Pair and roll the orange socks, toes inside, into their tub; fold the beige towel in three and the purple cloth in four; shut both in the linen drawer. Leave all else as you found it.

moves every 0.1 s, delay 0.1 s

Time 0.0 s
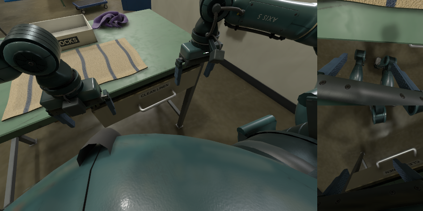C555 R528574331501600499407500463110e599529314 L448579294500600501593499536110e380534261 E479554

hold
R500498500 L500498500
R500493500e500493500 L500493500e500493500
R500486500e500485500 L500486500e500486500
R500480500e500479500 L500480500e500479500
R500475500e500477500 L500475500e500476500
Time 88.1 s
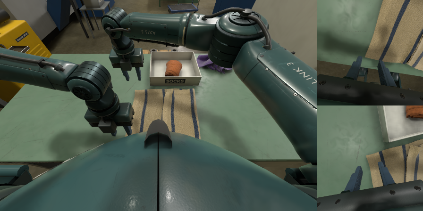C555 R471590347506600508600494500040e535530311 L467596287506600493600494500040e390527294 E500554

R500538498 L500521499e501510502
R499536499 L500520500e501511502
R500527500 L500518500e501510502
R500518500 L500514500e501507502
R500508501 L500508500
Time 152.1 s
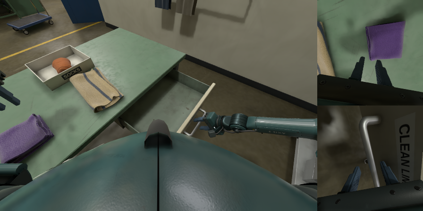C555 R551650324452580537437440549050e621556269 L379576304500600500414500449028e362535232 E500554

hold
R503495498
R509485493
R513475490500500499500
R511468489
R501462493498500498500
R488458500496500495500
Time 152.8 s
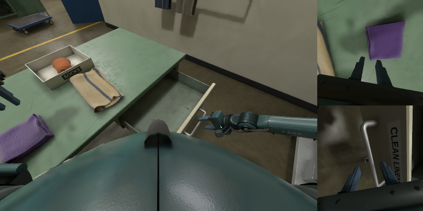C555 R555641321453580537437440549050e625549263 L379576304500600500414500449028e362535232 E500554

R477455505494500493500
R472455507494500493500
R469456508494500493500
R466459508494500493500e483489537
R463463509495502494500e477489542
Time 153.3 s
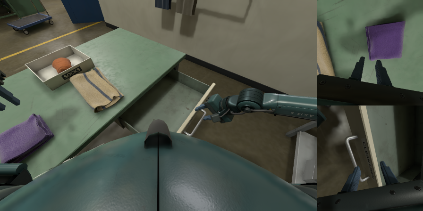C555 R544618322462588529431452554050e624543269 L379576304500600500414500449028e362535232 E500554

R460467510496506496500e471489544
R456470511496508497500
R453473511496509497500
R451475511496509497500
R451476512496509497500
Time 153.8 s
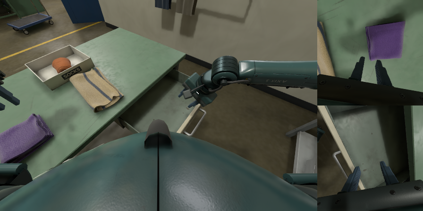C555 R523600328473593525433463564050e608537292 L379576304500600500414500449028e362535232 E500554

R451477511496509498500
R451477511496509498500e448483528
R451477511496508497500e444484524
R451476511496508497500e443486519
R451476510496509497500e442488514
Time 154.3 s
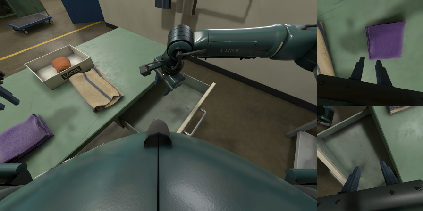C555 R497588334482596522443472577050e580530309 L379576304500600500414500449028e362535232 E500554

R452477511496509497500e441487509
R451477511496508497500e442486503
R451477511497508498500
R462481508498507498500
R481490505499504499500
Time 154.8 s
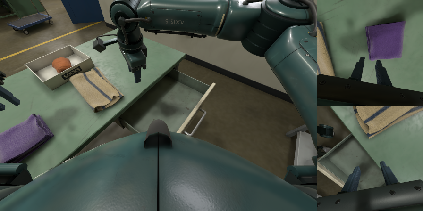C555 R472576340491598516454481587050e549523312 L379576304500600500414500449028e362535232 E500554

hold
hold
hold
hold
R500500500
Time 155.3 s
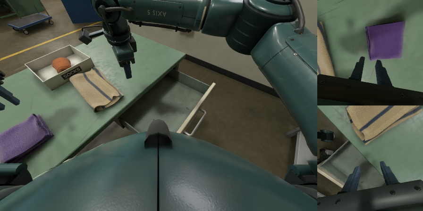C555 R467573341493598516457483589050e542522311 L379576304500600500414500449028e362535232 E500554

R500500499
hold
R500500500
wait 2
B500500501
B500500510
B499500526
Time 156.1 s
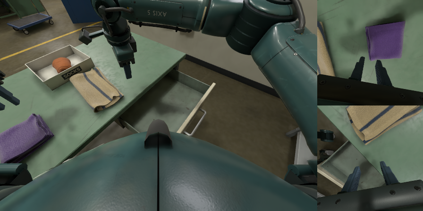C555 R467573341493598516457482589050e543522311 L379576304500600500414500449028e362535232 E500554

B498499544
B497499557
L500500499 B496499564
B497499563
B497499556
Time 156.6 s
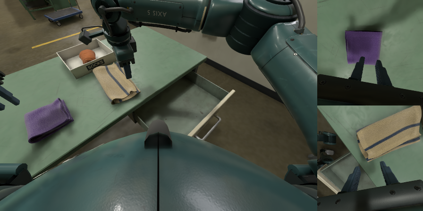C555 R467573341493598516457483589050e545522310 L379576304500600500414500449028e363535235 E500554

B498499543
B499499526
hold
hold
hold
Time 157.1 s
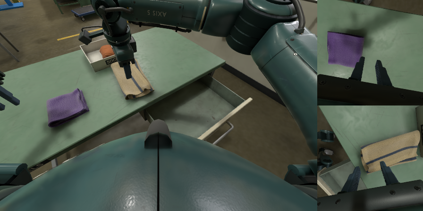C555 R467573341493598516457483589050e543522311 L379576304500600500414500449028e362535231 E500554

hold
hold
R508519502499500500512 L503515509503499496526
R516538504499499499500 L506531518505498491500
R520548506498499499500 L508539522506497489500
R518545505498499499500 L508538521507497489500
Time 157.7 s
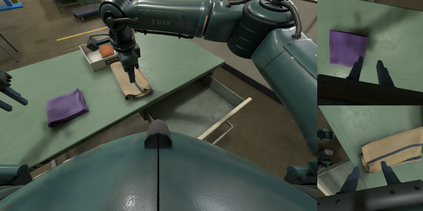C555 R470581341493599515456484589058e545526312 L380582308506600504415507448039e362535232 E500554

R513543504 L507536517506498492500
R508540505499499500500 L506535513504499494500
R504534505 L504532508
R501528504 L503528503
R499522502 L502522500
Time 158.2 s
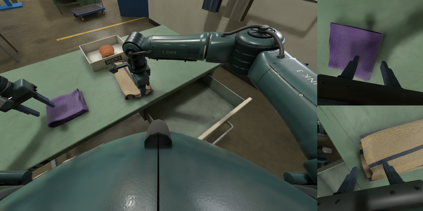C555 R476603344494599512455486588062e550537313 L384601316519597512418522447054e362535235 E500554

R499516500 L500516500
R499509500 L500509500
hold
hold
R498505502501500500460 L502505501500500499460
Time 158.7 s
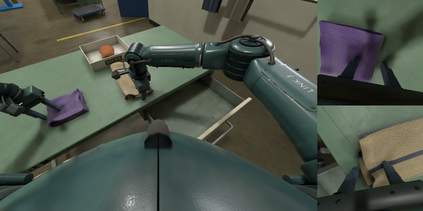C555 R476609345493599512455486588062e548541313 L384607316518597513418522447054e362535237 E500554

R497505505503500501460 L504505503501500497460
R496505508505500503460 L506505504501500496460
R496505509505500503490 L506506505501500497490
R496505510505500503490 L506506504501500497490
R496505510505500502490 L505506504501500497490
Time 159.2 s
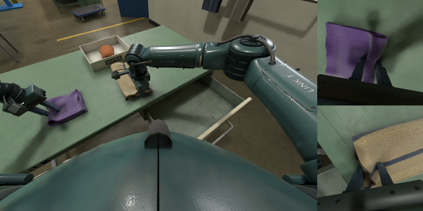C555 R475609346491598517455481587036e548540313 L386607318522597514419526447027e362535238 E500554

R495506512505501503490 L507507504501500497490
R495505509504501503490 L505507503501500498490
R496506507504500502490 L504507502500500499490
R498504504502500501490 L502505501498500500490
R498494504500500500490 L503495501497500503490
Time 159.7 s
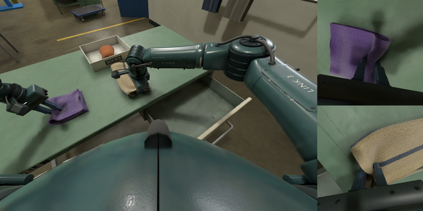C555 R473609350488596524456473586021e549541313 L388607320526595518421531448021e362535238 E500554

R498481504498500499492 L505483503495500506490
R497471504498500499493 L507473505494500508491
R498467504498500499495 L507468505495500508492
R499478503498500499495 L504478502497500505493
R499491501499500500495 L502492501498500502493
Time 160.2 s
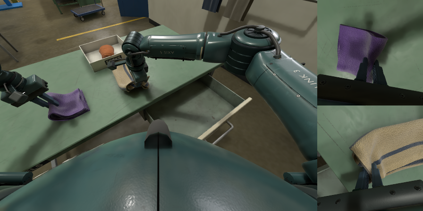C555 R472599351489597522456475586009e547535313 L391597321516598511418519446014e363535242 E500554

L500500500499500500494
L500500500500500500494
L500500500500500500494
hold
hold
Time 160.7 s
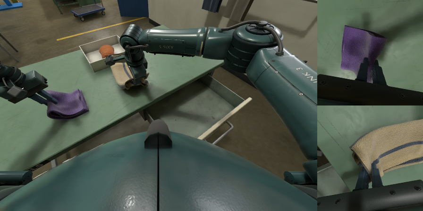C555 R472596352489597521456476587009e547534313 L391595321514599509418517445012e363534243 E500554

hold
hold
R498479505502500500500 L501487501499501502500
R495457510503500501500 L502475502498501504500
R493444512503500502500 L504468502497500505500
R494446511503500502500 L504469502497500504500
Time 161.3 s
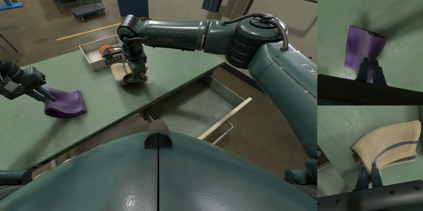C555 R471588354488597524456474586008e546530313 L392590321512599508417514446012e363534245 E500554

R498447509503501501500 L503468503497500504500
R503448505503502501500e499485498 L503469502497500505495e503490514
R510449499502504501500e508473495 L504471501497500505495
R518452494500507501500 L506475500497499504495
R524454490500509500500 L508481498497496503500
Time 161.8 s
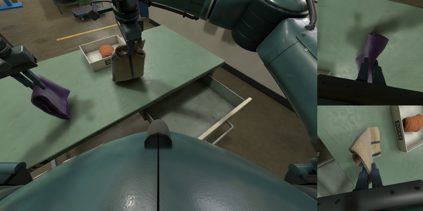C555 R471560357487595528459469586008e546518311 L393574322503600503416504445010e364530251 E500554

R528460488500510500500 L510485497498493503500
R534468489499512500500 L513491496499489502500
R539476489498514500500 L515496494499487500500
R545487490497517500500 L516500493499486500500
R550495491496520501500 L516501493500486500500
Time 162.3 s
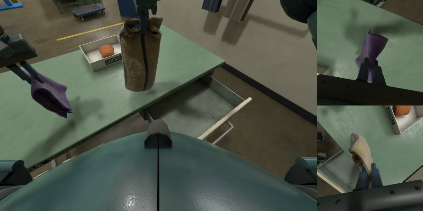C555 R487541352492595529477470593008e558506308 L399567320500600500425500433010e365528255 E500554

R554502492496521501500 L516501492500486500500
R555504491496520500500 L516501492500486500500
R555505491495520500500 L517501492500486500500
R555505493495520500500 L516501493500486500500
R553508495496520500500 L513501494500488500500
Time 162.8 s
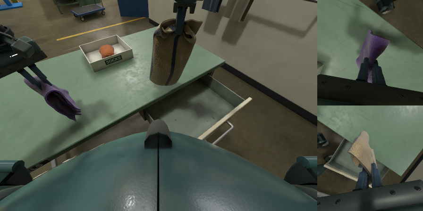C555 R515541347501597524512476596008e580506303 L408568316500600500444500417010e365528256 E500554

R552510498496520500500 L510501495500491500500
R550513502496519500500 L506501497
R548516506497518500500
R546520510498516500500
R544522513499513501500e521511488 L499500500500499500500
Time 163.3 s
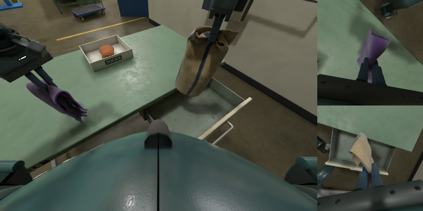C555 R542547347508598516544483588008e597511297 L412568314500600500455500411010e366528256 E500554

R543525517500512501500
R541527520500512500500
R540529523500512500500
R539530524500512500500
R539531524500512501500
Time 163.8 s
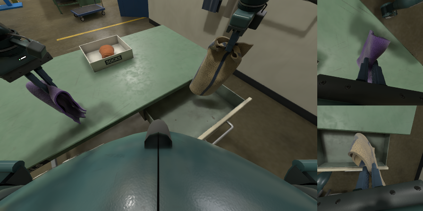C555 R564560356510599512563484576008e605518292 L412568314500600500455500410010e366528256 E500554

R539531523500512501500
R538531523499511500500
R536531522499511500500
R527534517500509501500
R517538510500506502500
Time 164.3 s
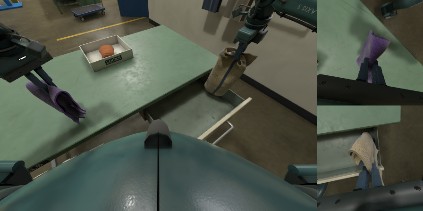C555 R582575367511599508576486564008e605526294 L412568314500600500455500411010e366528256 E500554

R504541502499503502500
R494542495
R484541489
R479539484e505511495
R475538481
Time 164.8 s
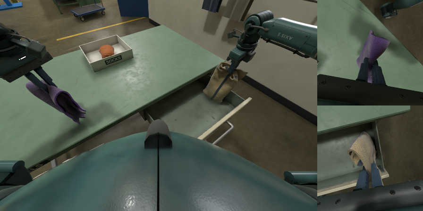C555 R586598368509599507581489558008e605535295 L412568314500600500455500411010e366528256 E500554

R474537480501500499500
R473538480
R474537481
R475536482501501499500
R475534482502501498500
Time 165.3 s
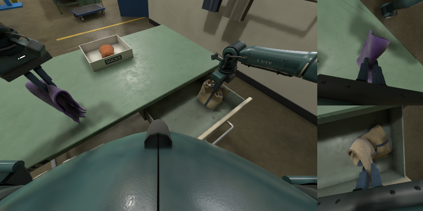C555 R572618358510599508580487558008e605541294 L412568314500600500455500411010e366528256 E500554

R476531483503500496500
R478528484503500495500
R478527485504501495500
R478527484504501495500
R478527485504500495500
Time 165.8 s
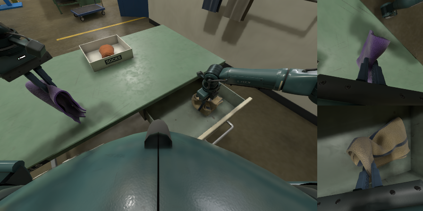C555 R560634349517598512580479557008e600549296 L412568314500600500455500411010e366528256 E500554

R478526485504500494500
R478527485504500494500
R480524486504500495500
R487515491503500497500
hold
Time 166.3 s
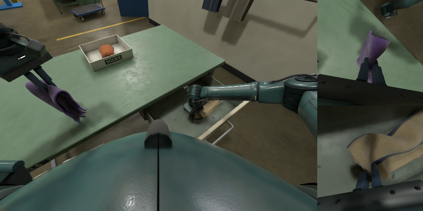C555 R549648341527594519577467555008e591558300 L412568314500600500455500411010e366528256 E500554

R500501500
hold
hold
hold
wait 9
R499500499500500500532
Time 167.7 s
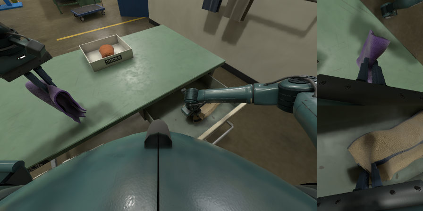C555 R548649340527594520577466554008e590559300 L412568314500600500455500411010e366528256 E500554

R498499498499500500500
R496497497498500501500
R493495496498500503500 L502500501500499500500
R488491492495500508500e505492499 L509500501500496500500e503494506
R485483489492500512500 L519500502500492500500
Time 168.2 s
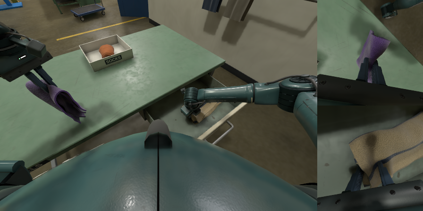C555 R545648338524595517578470555040e590558300 L413568314500600500456500410010e366528257 E500554

R490467493492500512500 L532499503500488500500
R497453496493500510500 L542500503500484500500
R504445499494500508500 L547499504500482500500
R509446498495500506500 L547500504500482500500
R515449497496500505500 L547500504500482500500e523488535
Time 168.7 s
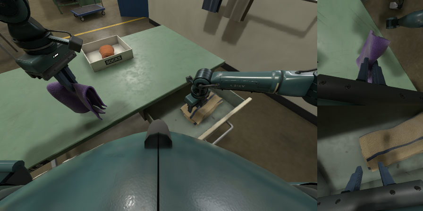C555 R543627336506600505581492558040e599549298 L432568316500600500480500402010e371524269 E500554

R519453496496498505500 L547500504500482500500e526486534
R522462492498492503500 L547500506501481500500e528488533
R525473487500485501500 L548503507501481500500e531491533
R528484482502479499500 L548505508500483499500e536493533
R530491479503476498500 L549507509500484499500e538494531
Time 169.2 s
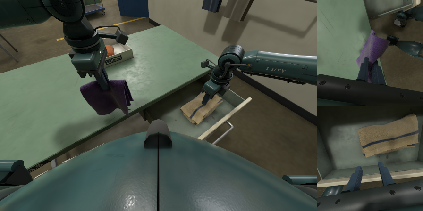C555 R554607331500600502572498569040e612539288 L457569319500600500512500401010e386518288 E500554

R530495477504474498500 L550510511500485500500e542497530
R530496476503473498500 L550513513501486500500e545500528
R531495476503473498500 L550514514501487500500e547502525
R530495476504473498500 L551515515501487499500e548504522
R530496476504473498500 L552516515500486499500e550507519
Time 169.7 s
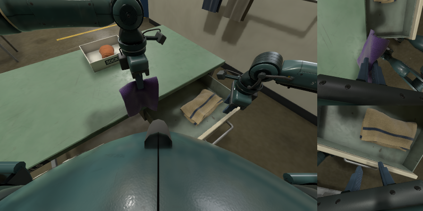C555 R570603319500600510532491594040e625536269 L484575325500600500536500407010e408517303 E500554

R531496476503473498500 L551517515500487500500e551507515
R531496476503473498500 L547520515501487500500
R529495477503474498500 L542523515501487500500
R524496481503478499500 L530531513501491499500
R518497486502484499500 L519539511501495499500
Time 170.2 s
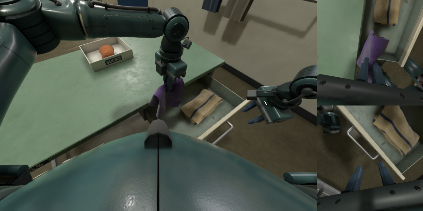C555 R585601307497599516485484598040e632535242 L508586333500600499556500417010e434522311 E500554

R509499492501491499500 L507547509e511523502
L499553507
L496555504500500500500
R500500500 L498556500
L505553493
